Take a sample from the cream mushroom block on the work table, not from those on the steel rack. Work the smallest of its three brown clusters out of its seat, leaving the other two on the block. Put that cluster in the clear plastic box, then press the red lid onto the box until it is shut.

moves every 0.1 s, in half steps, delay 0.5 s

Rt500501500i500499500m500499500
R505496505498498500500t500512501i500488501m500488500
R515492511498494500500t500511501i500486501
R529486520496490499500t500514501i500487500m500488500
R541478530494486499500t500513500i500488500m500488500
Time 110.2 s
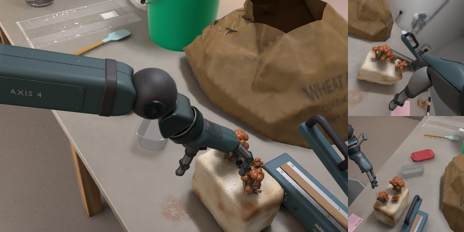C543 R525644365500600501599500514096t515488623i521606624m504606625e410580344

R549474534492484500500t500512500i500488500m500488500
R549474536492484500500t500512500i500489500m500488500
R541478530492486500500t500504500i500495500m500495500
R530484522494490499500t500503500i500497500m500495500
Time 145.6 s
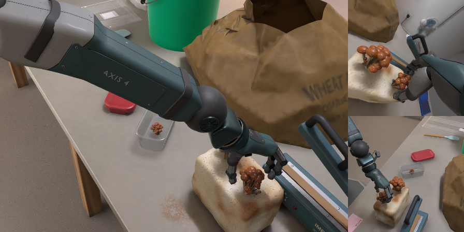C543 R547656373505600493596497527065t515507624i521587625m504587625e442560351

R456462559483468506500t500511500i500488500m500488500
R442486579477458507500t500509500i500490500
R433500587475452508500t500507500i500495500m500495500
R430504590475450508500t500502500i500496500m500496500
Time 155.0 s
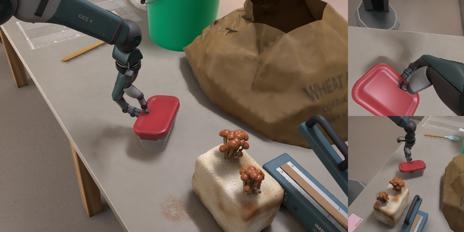C543 R484686448560579488423561517011t515534624i521560625m504560625e426578398

Rt500503499i500498500m500499500
Rt500501500i500501500m500500501
Rt500498500i500502500m500502500
Rt500496500i500504500m500505500
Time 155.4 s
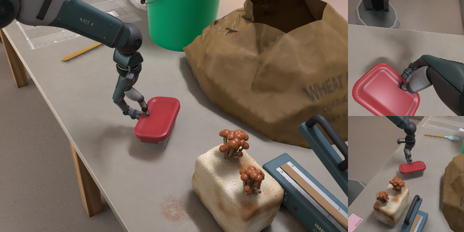C543 R485687448560579489423561517011t515534625i521560625m504559625e426579398

Rt500496500i500504500
Ri500501500m500503500
hold
Rt500498500
Rt500499500i500501500m500501500
hold
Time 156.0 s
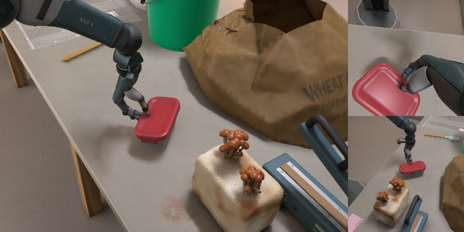C543 R485687448560579489423561517017t515531625i521563625m504563625e426579398

R502498500
R503498497i500501501
R505500497
R505500497500502500500i500501500
R503498497
R502496498
R500490500
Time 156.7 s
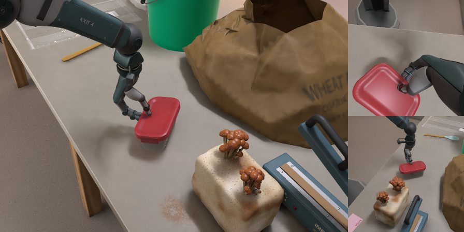C543 R485687447560579489423561517022t515528625i521565625m504565625e427579398

R500482500
R498474500
R498466500
R498466500
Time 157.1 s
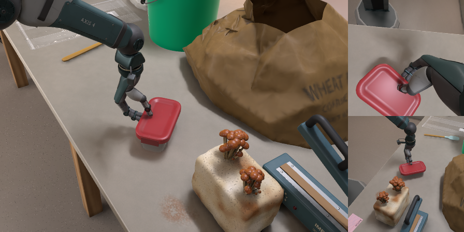C543 R486687447560579488423561518023t515528625i521565625m504565625e427579398

R498472500
R500482500
hold
hold
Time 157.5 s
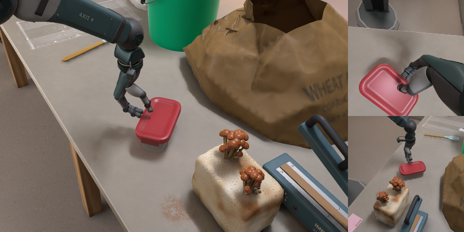C543 R485682447560579488423561518023t515528625i521566625m504565625e426575397

hold
hold
hold
R512498497
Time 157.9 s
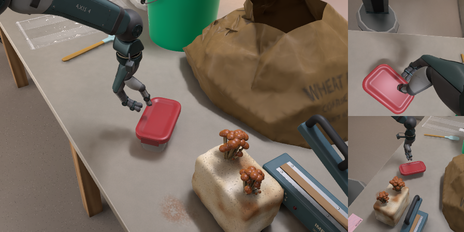C543 R485678447560579488423561518023t515528625i521566625m504565625e425573396

R525498494500504500500
R544496488498508500500
R556498485498508502500
R554504486498508500500
R546510488500508500500
R527520492
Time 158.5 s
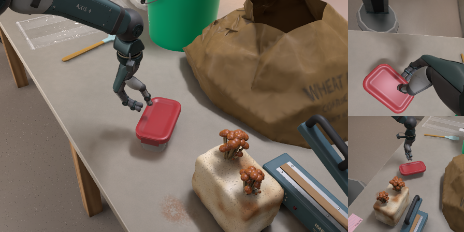C543 R486677447560579488423561518023t515528625i521566625m504565625e426573396

R509530496
R502528500500500500500
R500520502
R500520500
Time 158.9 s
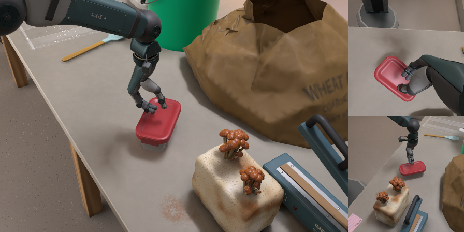C543 R498678444558580483423560522023t515528625i521566625m504565625e432583394

R502526500
R504530499m500506503
R504534499m500509504
R505532497i500506502m499512505
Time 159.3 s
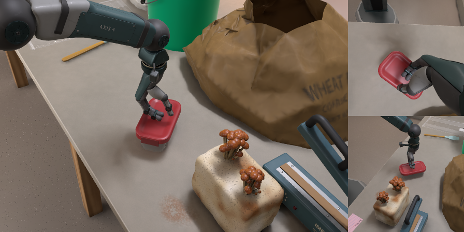C543 R500682443558580483424560523022t515528625i521566625m504564625e433587394

Rm499515506
Ri500509503m499518506
Ri500510503m499519506
Ri500511503m499521506
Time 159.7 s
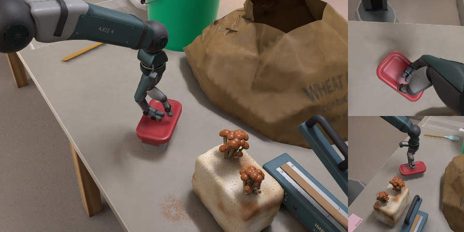C543 R500683443558580483424560523016t515528625i521561624m504557622e433588395

Ri500512503m499522506
R507528496i500513503m499524506
R509520496i500514503m499525506
R511512495i500514503m499526506
R513502495500502500500i501513502m499524505
R511494495m499521503
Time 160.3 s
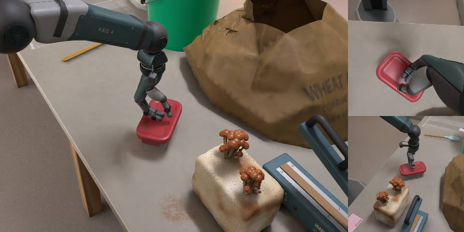C543 R499684443558580483424561524016t515528625i521560624m504557623e433589395

R507482496
R504466499i501503500m500512502
R502446500500500500500i500494499m500503501
R500430500i500491499m501487498
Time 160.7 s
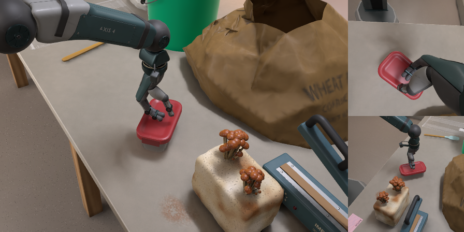C543 R501682443558580482424560524024t515528625i520567626m504566626e433588395

R500432498i499492499m501483497
R500440500m500486497
R500456500m500493498
R500470500
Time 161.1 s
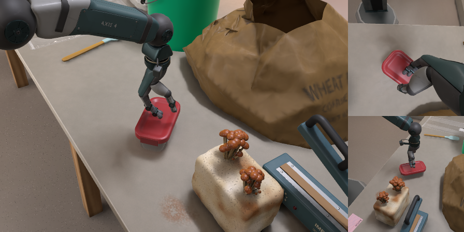C543 R502675442558580482424560524036t515528625i522574627m504584629e433584393

R500486500
hold
hold
hold
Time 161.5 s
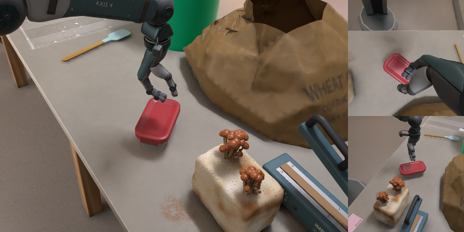C543 R502662442558580482424560524024t515528625i521566626m504566626e432577392

hold
hold
hold
hold
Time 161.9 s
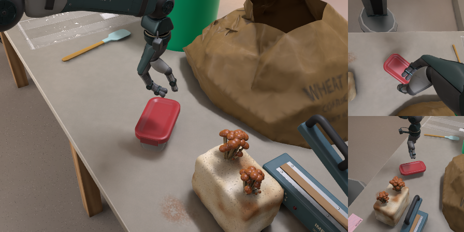C543 R502660442558580482424560524023t515528625i521566626m504566625e431576392

hold
hold
hold
hold
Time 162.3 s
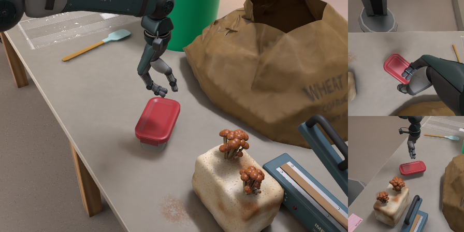C543 R502660442558580482424560524023t515528625i521566626m504566625e431576392

hold
hold
hold
hold
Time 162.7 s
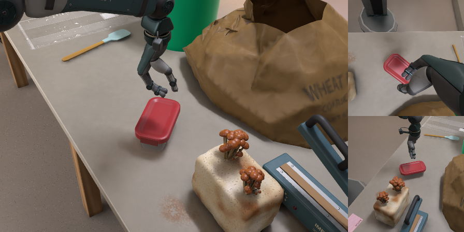C543 R502660442558580482424560524023t515528625i521566626m504566625e431576392

done
